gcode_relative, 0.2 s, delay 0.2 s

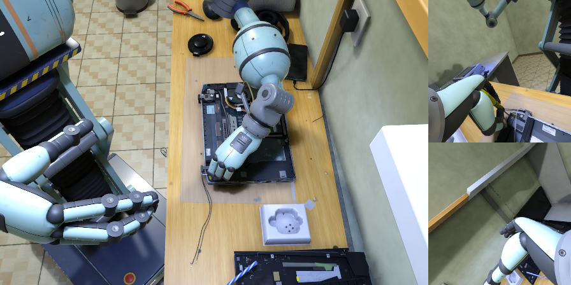R 506 -37 492, 7 94 -32, 99 -10 -8, 96, tips 15 -12 123, 21 106 124, 4 106 125, -13 107 122. L 445 214 76, -17 -14 -98, -10 99 -12, 2, tips 18 -34 107, 18 -57 108, 7 -43 74, -10 -40 66. Camera 707 -103 814, -36 41 -84, 74 67 1

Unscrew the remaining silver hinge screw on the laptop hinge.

T2 G91 G1 X0.2 Y-0.1 Z-1.4 A0.0 B0.0 C0.0 S0.0
T2 M100 (thumb) -0.1 -4.8 -2.2
T2 M100 (index) -0.3 -1.2 -1.8
T2 M100 (middle) 0.0 0.0 -1.1
T2 M100 (ring) 0.0 0.0 -1.1
